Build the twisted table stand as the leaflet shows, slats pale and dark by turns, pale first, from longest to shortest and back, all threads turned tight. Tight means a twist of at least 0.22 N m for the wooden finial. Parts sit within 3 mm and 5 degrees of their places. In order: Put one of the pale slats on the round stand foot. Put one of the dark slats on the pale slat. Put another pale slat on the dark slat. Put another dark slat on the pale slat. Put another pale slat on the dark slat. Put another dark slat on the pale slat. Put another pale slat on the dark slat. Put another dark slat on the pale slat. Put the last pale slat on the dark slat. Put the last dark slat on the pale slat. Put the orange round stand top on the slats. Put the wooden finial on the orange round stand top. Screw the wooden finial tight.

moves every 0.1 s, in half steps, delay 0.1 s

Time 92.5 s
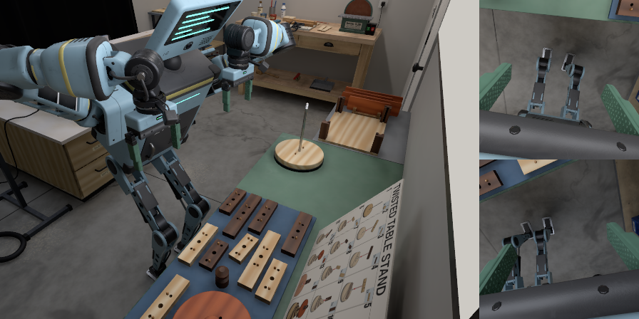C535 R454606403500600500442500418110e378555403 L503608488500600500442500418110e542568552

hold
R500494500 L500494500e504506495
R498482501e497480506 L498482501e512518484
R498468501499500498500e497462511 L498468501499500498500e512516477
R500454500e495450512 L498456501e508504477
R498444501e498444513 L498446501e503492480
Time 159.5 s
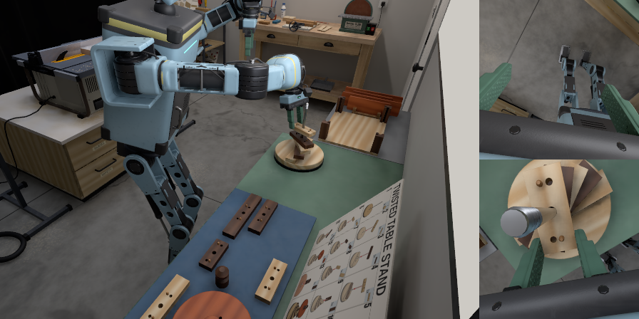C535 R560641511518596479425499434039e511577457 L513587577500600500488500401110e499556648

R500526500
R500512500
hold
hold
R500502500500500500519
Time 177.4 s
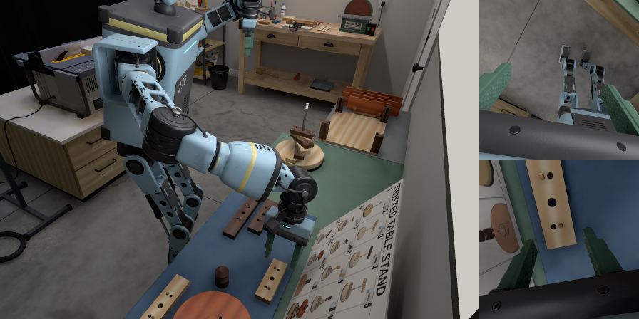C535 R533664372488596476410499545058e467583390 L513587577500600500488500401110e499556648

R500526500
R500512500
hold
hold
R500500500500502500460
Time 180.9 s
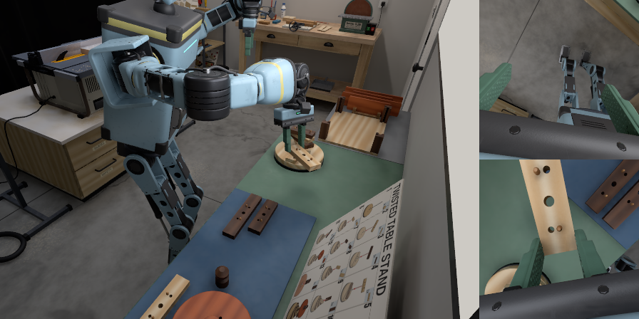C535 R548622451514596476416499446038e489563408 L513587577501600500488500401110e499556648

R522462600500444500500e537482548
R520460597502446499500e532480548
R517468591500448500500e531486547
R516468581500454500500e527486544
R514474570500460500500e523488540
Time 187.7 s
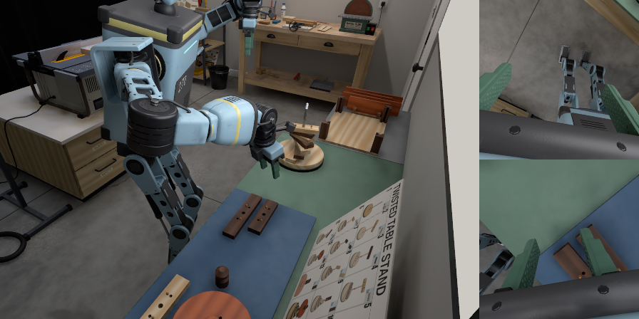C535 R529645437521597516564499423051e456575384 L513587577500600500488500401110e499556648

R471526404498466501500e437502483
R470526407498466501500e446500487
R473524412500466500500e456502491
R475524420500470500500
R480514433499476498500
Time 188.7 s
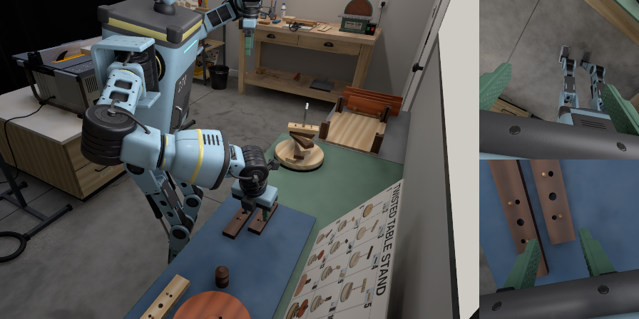C535 R519654405512597523589500454048e439577381 L513587577500600500488500401110e499556648

R500500500
hold
R500508500
R500526500500498500500
R500542500
R502550499
R503548501
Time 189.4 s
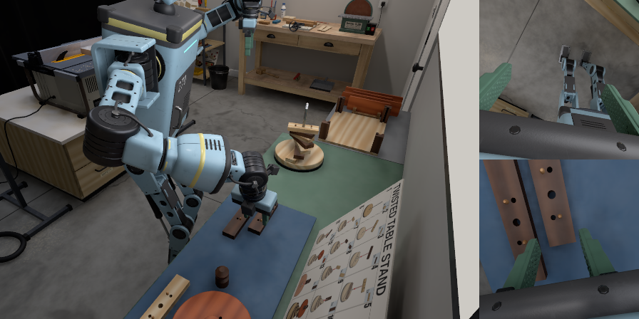C535 R519660405512597523589500455048e442579381 L513587577500600500488500401110e499556648

R500540500
R500526500
hold
R500502500
R500500500499500498460
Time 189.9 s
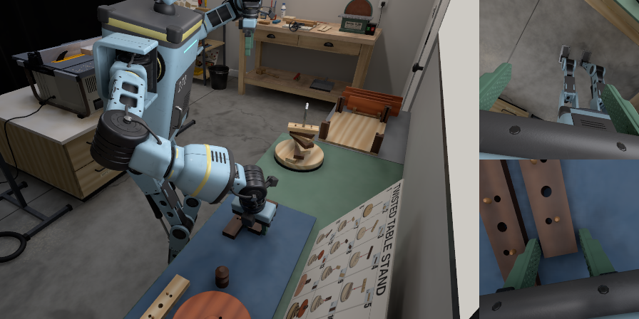C535 R519668405512597523589500455048e444580381 L513587577500600500488500401110e499556648

R500500500500500500460
R500500500500500500460
hold
hold
hold
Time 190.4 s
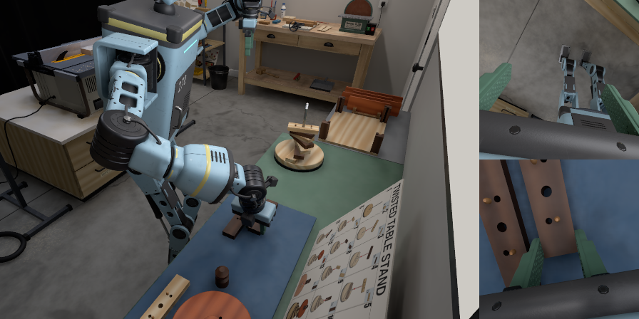C535 R519668405512597523589500455038e444580381 L513587577500600500488500401110e499556648

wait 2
R500480500
R500456500
R504434507500502500500
R507426517500506500500
R517432534500512500500e504480500
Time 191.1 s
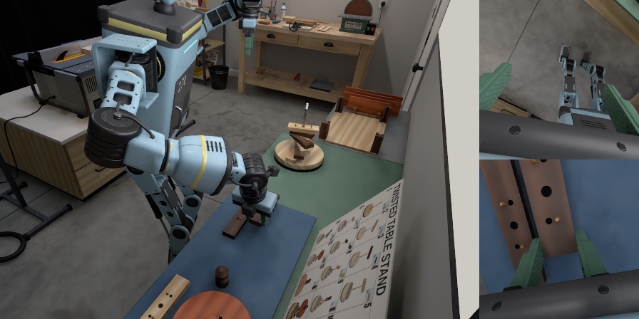C535 R519655406513597522588499453038e440578381 L513587577500600500488500401110e499556648

R526444554501518502500
R534452573501524502500
R540452583500528500500
R543452588500530500500
R544452590502530499500
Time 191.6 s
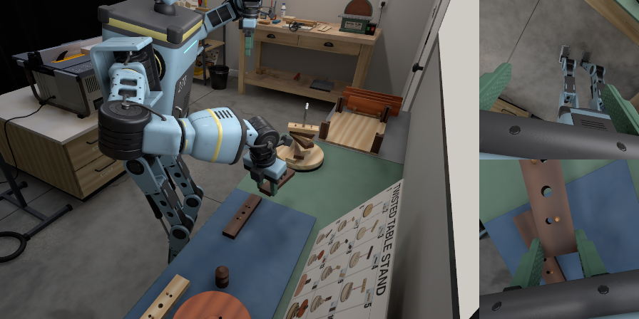C535 R529641425517597518575499434038e450574383 L513587577500600500488500401110e499556648

R544452590502530499500
R543452588502530499500e571474528
R542450591502530499500
R541450589500530500500
R543452588500532500500
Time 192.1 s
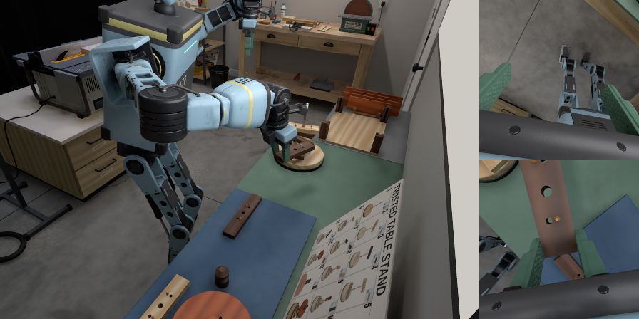C535 R540628449522597513554499416038e470567391 L513587577500600500488500401110e499556648

R543452588502532499500
R543452588502530499500e573464564
R540452587500530500500e570460571
R541452585500530500500e566464575
R539458581500528500500e559472575
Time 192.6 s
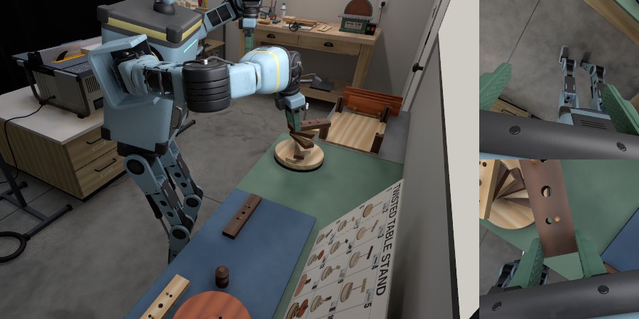C535 R551615473525597506527498404038e490559409 L513587577500600500488500401110e499556648

R534458573502524499500e548476569
R526466559502520499500e535478558
R518478540499514498500
R513484527499510498500
R507494512
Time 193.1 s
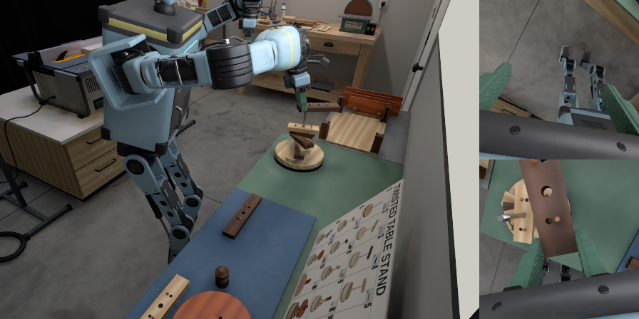C535 R558607487527596501510498401038e498553424 L513587577501600500488500401110e499556648

hold
hold
hold
R492500518
R484500537497500502500
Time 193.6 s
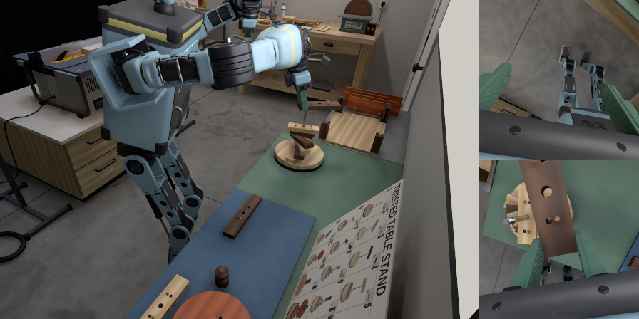C535 R558607489527596501510498400038e499553425 L513587577500600500488500401110e499556648

R478500554495500503500
R476500562496500505500
R478502554496500505500
R485506538
R493510520
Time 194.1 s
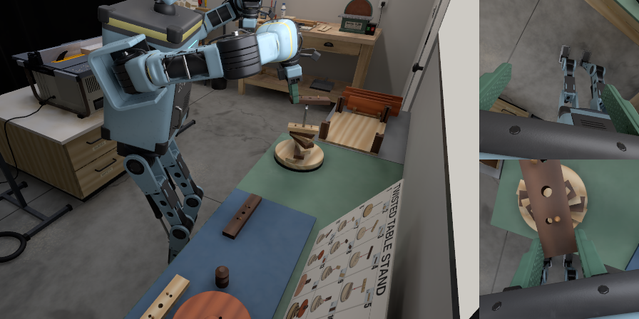C535 R552608503524597497510495401038e504552435 L513587577500600500488500401110e499556648

R497514506e501498506
R500516500
R500512500
R500510500
hold
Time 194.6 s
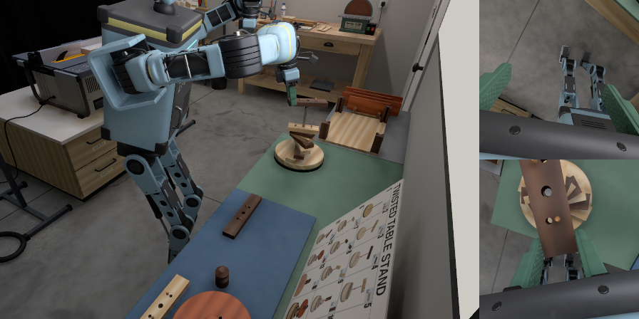C535 R552611503524597497510495401038e504553436 L513587577500600500488500401110e499556648

hold
hold
R500510500
R501522502
R501530502
R500532500502500496500
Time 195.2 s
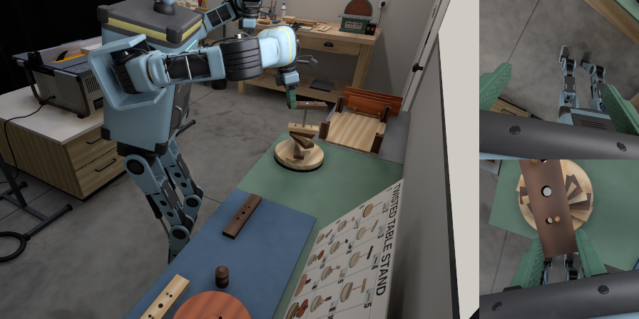C535 R552615504523597497510495401038e505555436 L513587577500600500488500401110e499556648

R500534500506500494500
R499538498506500494500
R499544498505500497500
R499552498
R500546500e504518502
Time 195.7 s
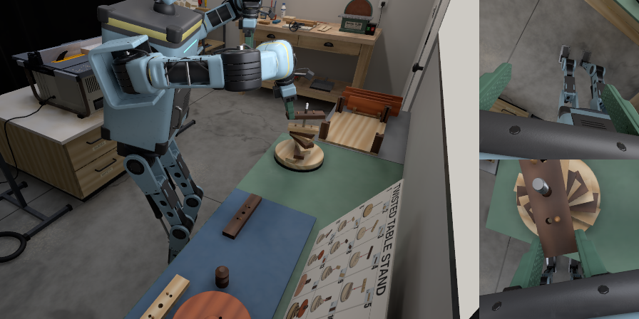C535 R552627503527596501510499400038e505562433 L513587577500600500488500401110e498556648

R500538500
R500528500
R498524501
R500512500
hold
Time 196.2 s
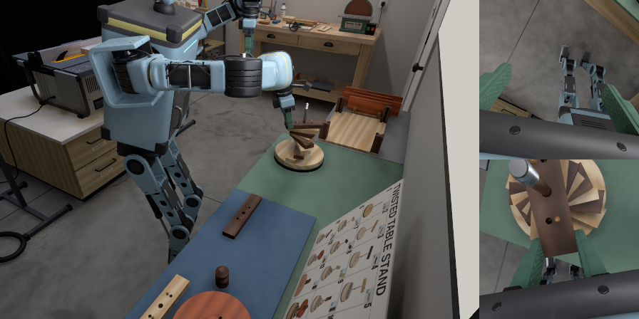C535 R552634503527596501509499400038e506565434 L513587577500600500488500401110e498556648

hold
R500502500500500500519
hold
hold
hold
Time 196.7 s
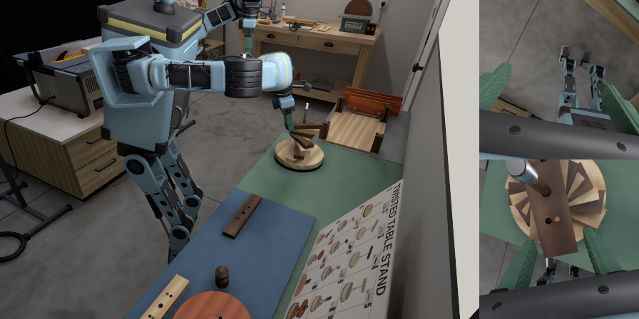C535 R552634503527596501510499400057e506565434 L513587577500600500488500401110e498556648

R496490500
R488472500
R481456495
R475448489
R471458477500504500500
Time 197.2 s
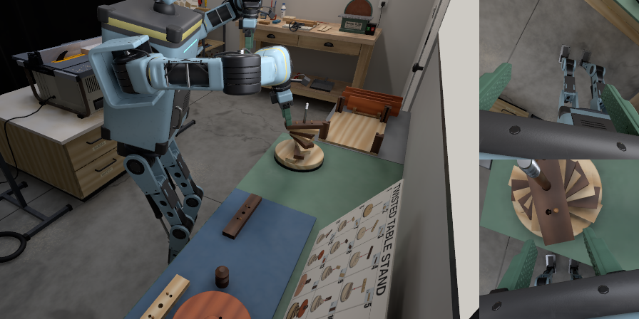C535 R548626502527596501510499400057e504560431 L513587577500600500488500401110e498556648

R468478460500508500500e478480462
R464500440498510501500e472492447
R460512421498514501500e461500432
R456520410500518500500e452506424
R451520406500518500500e444510421
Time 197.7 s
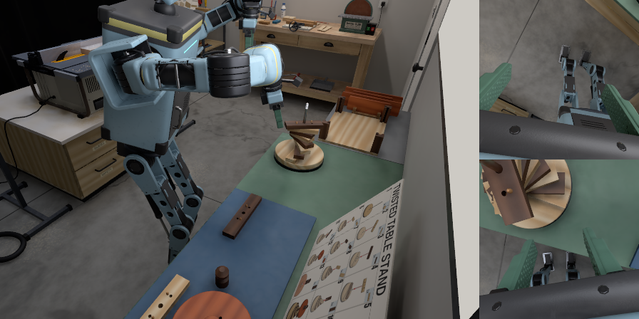C535 R538625485528596498498499400057e495558415 L513587577500600500488500401110e499556648

R450524404501518502500e436510424
R451520406501520502500e432512428
R451520406498522501500e429516432
R450524404498526501500e425522437
R453520405500530500500e418520441
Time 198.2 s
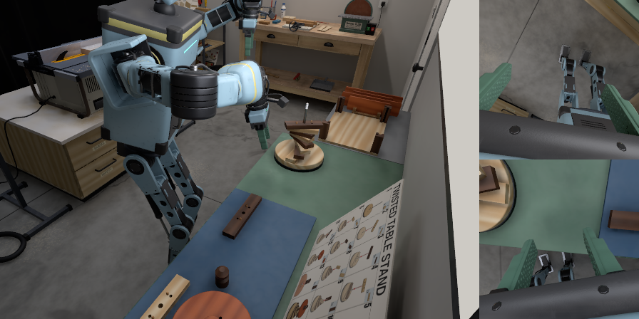C535 R525631459526596493478499402057e475563395 L513587577500600500488500401110e499556648

R453522405500532500500e416520449
R450522404498538501500
R450520404498544501500
R450522404500548500500
R450522404500552500500
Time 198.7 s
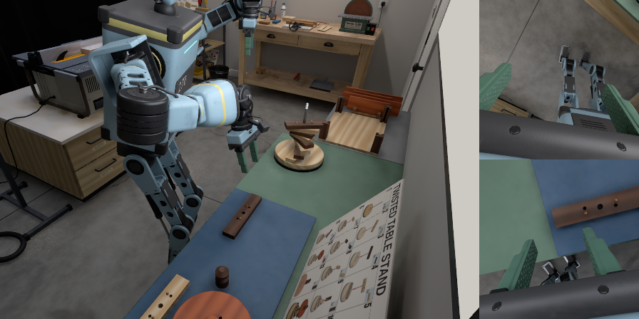C535 R512637433522596484444499417057e451570383 L513587577500600500488500401110e499556648

R448522405500554500500
R447520403498554501500
R448520405498552501500
R450520404500554500500
R450522404500554500500
